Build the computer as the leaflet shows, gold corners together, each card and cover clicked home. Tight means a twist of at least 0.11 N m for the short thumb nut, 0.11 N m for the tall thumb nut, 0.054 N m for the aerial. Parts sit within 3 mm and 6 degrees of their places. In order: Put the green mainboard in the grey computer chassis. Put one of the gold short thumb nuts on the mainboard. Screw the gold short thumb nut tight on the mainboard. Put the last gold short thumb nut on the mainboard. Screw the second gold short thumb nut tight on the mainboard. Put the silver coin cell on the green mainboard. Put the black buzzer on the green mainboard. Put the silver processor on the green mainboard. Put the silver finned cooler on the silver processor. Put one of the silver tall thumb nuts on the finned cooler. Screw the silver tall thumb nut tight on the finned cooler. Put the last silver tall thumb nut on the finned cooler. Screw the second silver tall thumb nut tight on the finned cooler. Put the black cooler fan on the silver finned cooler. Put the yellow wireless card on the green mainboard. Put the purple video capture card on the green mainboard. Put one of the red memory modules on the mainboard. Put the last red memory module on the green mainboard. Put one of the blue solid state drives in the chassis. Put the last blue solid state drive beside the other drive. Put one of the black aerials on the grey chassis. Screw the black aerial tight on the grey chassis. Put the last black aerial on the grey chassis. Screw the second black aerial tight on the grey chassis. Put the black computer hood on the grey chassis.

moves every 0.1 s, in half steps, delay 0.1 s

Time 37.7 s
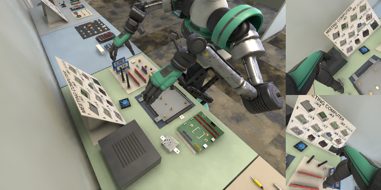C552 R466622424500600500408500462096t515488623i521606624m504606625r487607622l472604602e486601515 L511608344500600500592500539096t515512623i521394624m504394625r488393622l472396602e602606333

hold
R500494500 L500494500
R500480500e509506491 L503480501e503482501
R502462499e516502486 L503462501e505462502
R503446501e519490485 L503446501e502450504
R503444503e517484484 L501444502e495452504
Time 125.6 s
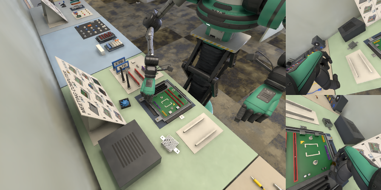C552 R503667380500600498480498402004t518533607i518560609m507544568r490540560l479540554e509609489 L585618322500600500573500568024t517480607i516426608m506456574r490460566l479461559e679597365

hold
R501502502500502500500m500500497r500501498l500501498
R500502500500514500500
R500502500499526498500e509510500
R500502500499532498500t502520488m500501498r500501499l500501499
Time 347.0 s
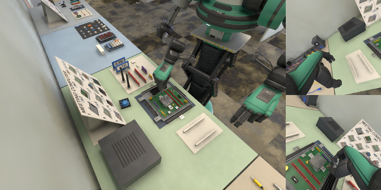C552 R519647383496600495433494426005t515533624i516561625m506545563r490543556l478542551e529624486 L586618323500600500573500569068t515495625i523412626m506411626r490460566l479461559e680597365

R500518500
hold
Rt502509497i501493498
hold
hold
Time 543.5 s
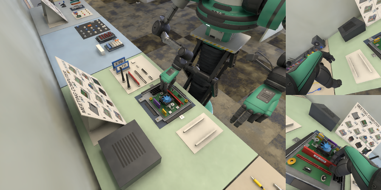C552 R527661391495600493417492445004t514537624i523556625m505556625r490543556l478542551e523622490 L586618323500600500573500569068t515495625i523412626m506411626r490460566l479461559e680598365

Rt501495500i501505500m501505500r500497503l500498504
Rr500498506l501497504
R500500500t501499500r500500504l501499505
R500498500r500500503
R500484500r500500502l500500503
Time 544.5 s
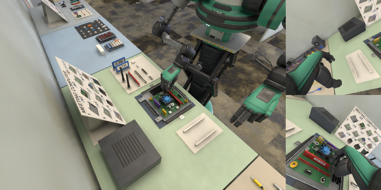C552 R528656389493600493417491444007t515536624i523557625m506558625r490540566l478539559e524622487 L586618323500600500573500569068t516495625i523412626m506411626r490460566l479461559e680598365

R527500468499500507500t500504500i500495500m500495500
R523498469498500505500t500504500i500495500m500496500
R514498483t500504500
R504500494t501508497i499495498m500495498r500500499
R500500500t502518493i498490496m499491495r500500497l501501498
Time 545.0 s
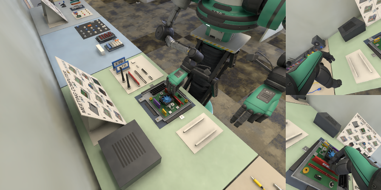C552 R534655382488599492418486444000t515541625i524551626m506551626r490540566l479539559e528623479 L586618323500600500573500569068t515495625i523412626m506411626r490460566l479461559e680598365

Rt502520491i497490495m499490494l501501497
Rt501514495i498493497m499494497r500500497
R500504500t500504499i499498499m500498499r500500497l501500497
R500510500t500501500i500499500m500499500r500500497
R501512502m500499500r500500497l500500498
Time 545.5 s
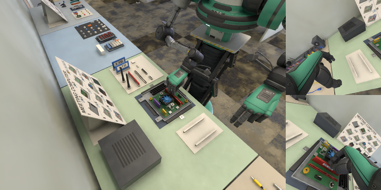C552 R534656382489599492418486444000t515544624i524550625m505549625r490540562l479540556e528623479 L586618323500600500573500569068t515495625i523412626m506411626r490460566l479461559e680598365

R501512502t500502499r499501499l500501499e494498501
R501512502m500499499r499502500e496498500
R501516502
R501520502r500501501l500500501
R502524504t502515494i498492497m500494498r500500501
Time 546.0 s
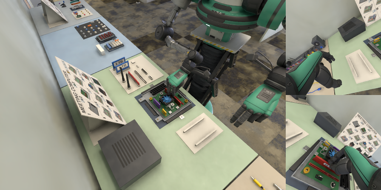C552 R534657381488599491418485444000t515542624i524551626m505549624r490541560l479540554e528623479 L586618323500600500573500569068t516495625i523412626m506411626r490460566l479461559e680598365

R502528504502500499500t504527487i496486494m499488495r500500499l500500499
R502532504t505533483i495484492m499485493r500501498
R503536503t504531483i494484492m498486493r500501497l500501498
R503540503r500501497l500501498
Rl500501498
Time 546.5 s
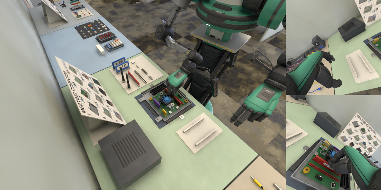C552 R534658381487599491419484444000t515545623i524549625m506548623r490542559l478541553e528623479 L586618323500600500573501569068t515495625i523412626m506411626r490460566l479461559e680598365

R498502496500500500500r500501498
hold
hold
hold
hold
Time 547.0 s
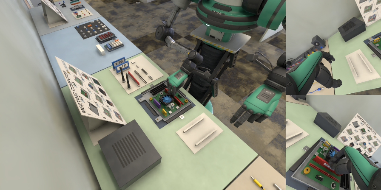C552 R534658381487599491419484444000t515545623i524549625m506546623r490543556l478542551e528624479 L586618323500600500573500569068t515495625i523412626m506411626r490460566l479461559e680598365

hold
R497494497
R497484499
R497476499t504529484
R500476500t502520491i497490495m499493496r500500501
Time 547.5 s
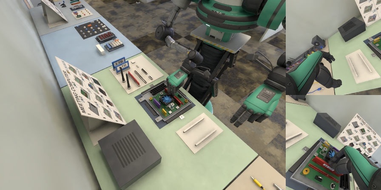C552 R534656381487599491419484444000t515545623i524549625m506546623r490543556l478542551e528623479 L586618323500600500573500569068t516495625i523412626m506411626r490460566l479461559e680598365

R500484500r500499501l501500501
Rt502521490l501499501
Rt503523488i495488494m499491495
Rt503525487i495487494m499490494
Rt503527485i495485493m499489493
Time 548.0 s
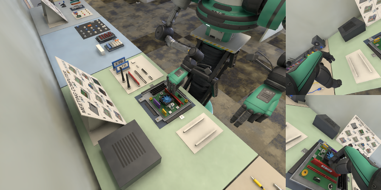C552 R534653381487599491419484444000t516546623i524550625m506547623r490542557l479541552e528623478 L586618323500600500573500569068t516495625i523412626m506411626r490460566l479461559e680598365

Rt502521489i497488495m499493496r500501498l500501498
Rt501513493i497494497m499498499
Rt500507496i498500500m500497498
Rt500488503i501518504m501493490r500499500
Rt497463505i498539503m501491474r500498504l500499501
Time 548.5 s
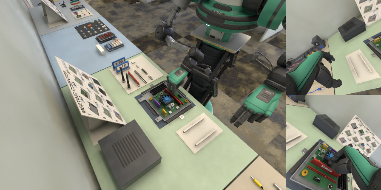C552 R533653381487599491419484444000t515549621i525551625m504546622r490543556l478542550e528623478 L586618323500600500573500569068t515495625i523412626m506411626r490460566l479461559e680598365

Rt496449503i495546499m500496462l500499503
Rt496457500i494534496m500505465r500499508l501497506
Rt501472497i496521495m501506482r500499505l500499505
Rt502486497i495510496l500499503
Rt502491498i496504498m501502497r500500502l500500502
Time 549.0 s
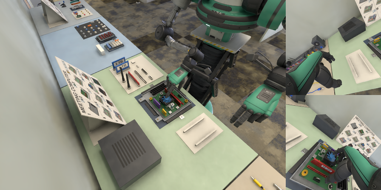C552 R533653381487599491419484444061t512496625i520602625m505543578r491540563l479539556e528623478 L586618323500600500573500569068t516495625i523412626m506411626r490460566l479461559e680598365

Rm501501497
Rr500500502l501500502
Rt501500500i499500500
Rl500500502
Rl500500501
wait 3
R500478500t500510502i500489502
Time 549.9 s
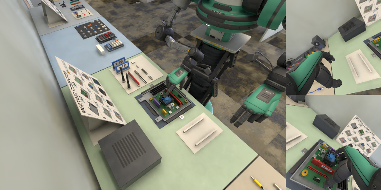C552 R533653381487599491419484444072t515487623i515606623m506544575r491540566l479539559e528623478 L586618323500600500573500569068t516495625i523412626m506411626r490460566l479461559e680598365

R498456501t500515502i500483502
R484446509t500516501i500483501
R469454523502500499500t500511500i500487500e473486512
R449476537t500510500i500488500e466484536
R435496545501500497500t500512500i500487500e464486556
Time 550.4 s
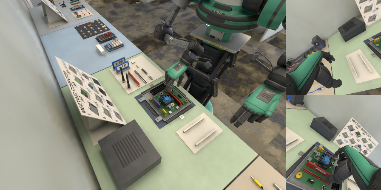C552 R531644383487599491419484444045t515505625i515586625m506544575r491540566l479539559e525621479 L586618323500600500573500569068t515495625i523412626m506411626r490460566l479461559e680598365

R430508550501502497500t500512500i500488500e468486565
R430510550t500510500i500488500e468482565
R430508550502500499500t500509500i500490500
R430508550504500498500t500509500i500495500
R430508550t500500499
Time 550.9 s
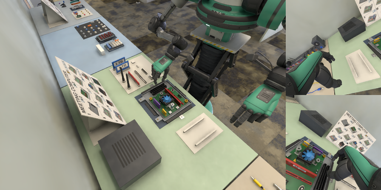C552 R513645395489599492418486445020t515520625i515568625m506544575r491540566l479539559e516617495 L586618323500600500573500569068t515495625i523412626m506411626r490460566l479461559e680598365

R429510548t500508498i501489498m500500498r499500499l500500499
R430510550501500497500t500502500i500498500m500500499r499500500l500500501
R430508550t500503500l500500501
R430508550502502499500t500502501m500500501r500500501e481456555
R430510550502502499500t500510498i501490497m500500499r500500499l500500499
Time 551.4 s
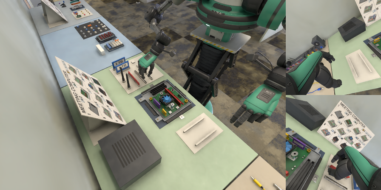C552 R495647408491599493418488444011t515527624i516562625m506544573r490540566l479539560e511609511 L586618323500600500573500569068t515495625i523412626m506411626r490460566l479461559e680598365

R432510549t500501500i500501500m500500501r501500500l501500500
R435512545501500497500t500499500
R448518535m500500501r500500501
R463530526502500499500 L500500500
R481536515
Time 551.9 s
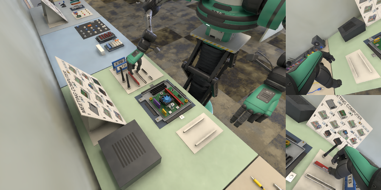C552 R478650420492600494417490445009t515530624i516563625m506544575r491540566l479539560e508598523 L586618323500600500573500569068t515495625i523412626m506411626r490460566l479461559e680598365

R494536505
R500522500
R500508500
hold
hold
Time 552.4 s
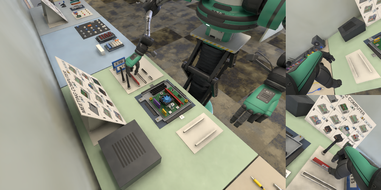C552 R475657422492600495417490445009t515529624i516564625m506544575r490540566l479539560e509599523 L586618323500600500573500569068t516495625i523412626m506411626r490460566l479461559e680598365

hold
R501510502
R503522501
R503528501501502497500
R502524499
R500514500500500500500
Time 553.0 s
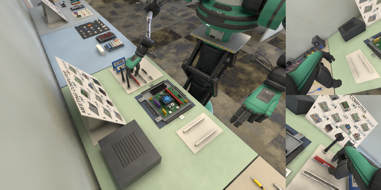C552 R476661422493600495417491445009t515529624i516564625m506544575r490540566l479539560e510601523 L586618323500600500573500569068t515495625i523412626m506411626r490460566l479461559e680598365

hold
hold
hold
Rt500505500i500496500
hold
Ri500496500
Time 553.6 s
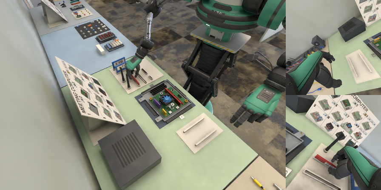C552 R476662422493600495417491445008t515530624i516563625m506544575r490540566l479539560e510601523 L586618323500600500573500569068t515495625i523412626m506411626r490460566l479461559e680598365

Rt500503500i500495500
Rt500503500
R500500500t500503500i501495500
Rt500503500i501495500
Rt500504500i501495500
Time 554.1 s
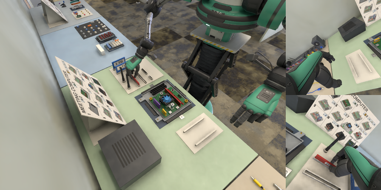C552 R475662422493600495417491445000t515536624i516556626m506544574r490540566l479539560e510601523 L586618323500600500573500569068t515495625i523412626m506411626r490460566l479461559e680598365

Rt500502499i500497498
Rt500509497i501491496m500500498r500501498l500500498
Rt501515494i502485493m500500497r500500497l500500497
Rt502516494i503485494m500500497r500500497
Rt502516494i503484494m500500497r500500497l501500497
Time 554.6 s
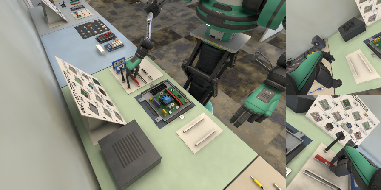C552 R475663422493600495417491445000t515538624i516554625m506544573r490540565l479539558e510601523 L586618323500600500573500569068t515495625i523412626m506411626r490460566l479461559e680598365

Rm500500497r500500497
Ri502484493m500500497r500500497l501501498
Rm500500497r500500497l500500498
hold
R500486500m500500497r500501497l500500498
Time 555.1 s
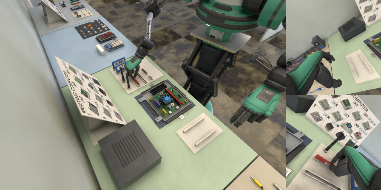C552 R475663422493600495417491445000t516538624i516553625m506544568r490540560l479540554e510601522 L586618323500600500573500569068t516495625i523412626m506411626r490460566l479461559e680598365

R500464500
R505440498m500500497l500501498
R516424491e482478499
R534424478i503485494m500501498r499501499l500501499e485490487
R558438464e492514468
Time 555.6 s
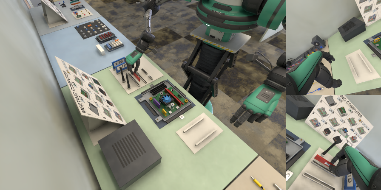C552 R478649421492600495417490445000t515538624i516553625m506544564r490541557l479540552e508598523 L586618323500600500573500569068t516495625i523412626m506411626r490460566l479461559e680598365

R579458451
R591480443i501485493r500501499l500501499
R596494441
R597498442500498500500
R595498443
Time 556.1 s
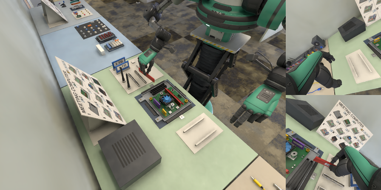C552 R500643408493600495417491445000t514538624i516553625m506545563r490542556l478542551e510608510 L586618323500600500573500569068t516495625i523412626m506411626r490460566l479461559e680598365

R595500443e529540419
R597500442e532534415
R596498441e536530415
R592504442e541526422
R586516447499498498500e543522432
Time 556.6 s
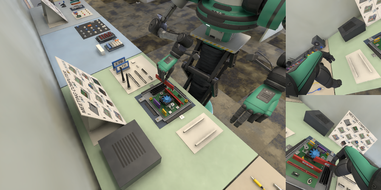C552 R524642392492600495417491444000t514538624i516553625m506545563r490542556l478542551e518618489 L586618323500600500573500569068t516495625i523412626m506411626r490460566l479461559e680598365

R569528459t504515494i503485494r500501500e537516452
R546542475
R525550487
R511552495
R504538498
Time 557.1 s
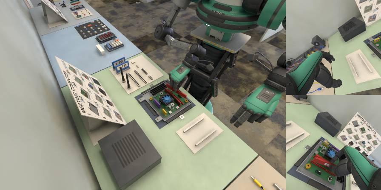C552 R538652384493600495418491444000t515539623i518554625m506545563r490543556l478542551e527622478 L586618323500600500573500569068t516495625i523412626m506411626r490460566l479461559e680598365

R500518500
R500504500
hold
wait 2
R498500501498502501500
R497504503498504501500t504515495i501484493
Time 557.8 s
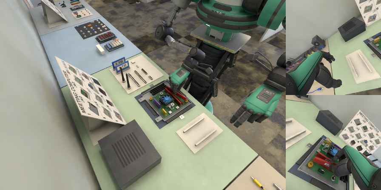C552 R538656384493600495418491444000t515539623i518554625m506545563r490543556l478542551e528623479 L586618323500600500573500569068t516495625i523412626m506411626r490460566l479461559e680598365

R498508505496506500500
R498510505496508500500
R500510504496506500500
R499508503498504501500
R498508501
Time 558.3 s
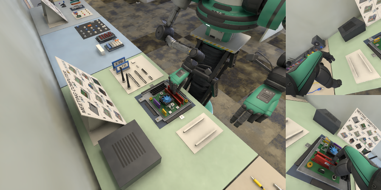C552 R538658385492599492415489448000t516538624i517554625m506545563r490543556l478542551e529624480 L586618323500600500573500569068t516495625i523412626m506411626r490460566l479461559e680598365

R499508498
R502510499
R500500500
hold
hold
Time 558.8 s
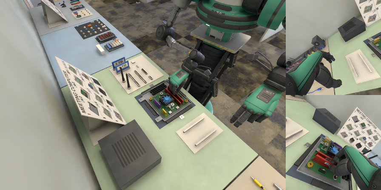C552 R537659385492599492415489449000t516538624i517554625m506545563r490543556l478542551e529624481 L586618323500600500573500569068t516495625i523412626m506411626r490460566l479461559e680598365

R500500500
hold
hold
hold
R503498501
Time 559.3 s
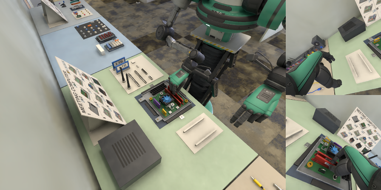C552 R537659385492599492415489449000t516538624i517554625m506545563r490543556l478542551e529624481 L586618323500600500573500569068t515495625i523412626m506411626r490460566l479461559e680598365

R504498500503500501500
R506498499505500502500
R504498498506500504500
hold
R498502496
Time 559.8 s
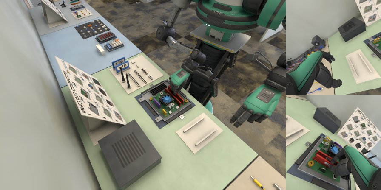C552 R538659385491599495415489449000t516538624i517554625m506545563r490543556l478542551e530624479 L586618323500600500573500569068t515495625i523412626m506411626r490460566l479461559e680598365

R497502497
R494502496
hold
R501502497
R505502498
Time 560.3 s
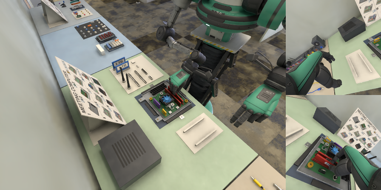C552 R537659384490599495415489449000t516538624i517554625m506545563r490543556l478542551e530624478 L586618323500600500573500569068t515495625i523412626m506411626r490460566l479461559e680598365

R505502498
R505502498
R505502496
R503502497497500499500
R499504498497500497500
